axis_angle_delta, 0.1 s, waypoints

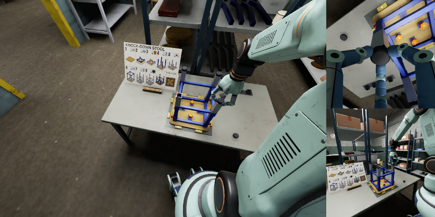R 335 -161 304, -1 2 -100, 100 10 -1, 26, tips 0 -22 144, 19 9 144, -17 10 143. Base. Camera 42 195 783, 54 -12 -84, -21 -98 0

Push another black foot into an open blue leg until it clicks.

position: 0.0 0.0 0.1; rotation: 0.90 0.44 0.09 0.6; gripper: 1.1; thumb: 0.0 2.7 -1.5; index: -3.4 -1.8 -2.6; middle: 3.1 -2.0 -2.5
